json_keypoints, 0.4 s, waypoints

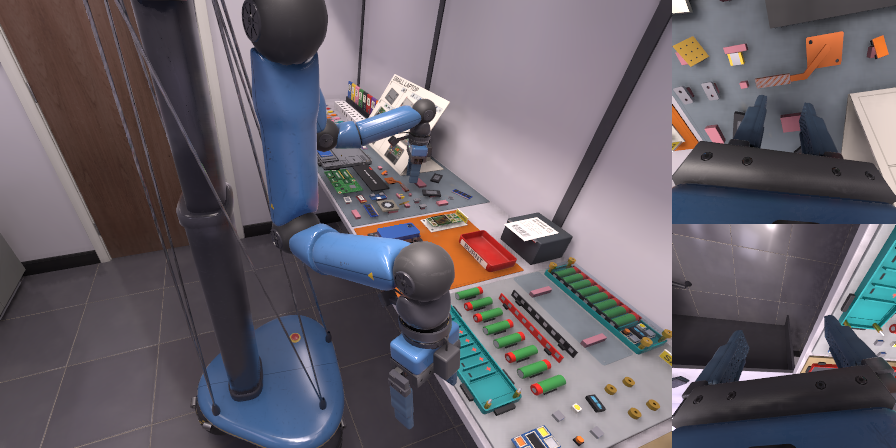R 240 -532 88, 12 -23 -97, 89 46 0, 94. L 527 214 49, 0 0 -100, 22 98 1, 42. Base. Camera 33 -763 602, 18 79 -59, 98 -21 3
{"right": {"points": [226.6, -504.5, 204.5, 189.7, -557.5, 88.4, 291.2, -505.6, 88.4]}, "left": {"points": [526.6, 213.4, 169.4, 533.8, 244.2, 49.5, 520.3, 183.7, 49.2]}, "base": [0.0, 0.0, 0.000]}

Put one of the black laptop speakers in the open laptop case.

{"right": {"points": [226.6, -504.6, 204.4, 189.7, -557.6, 88.3, 291.2, -505.7, 88.4]}, "left": {"points": [576.3, 148.9, 165.2, 586.0, 178.7, 45.3, 568.4, 119.3, 45.1]}, "base": [0.1, 0.0, 0.000]}
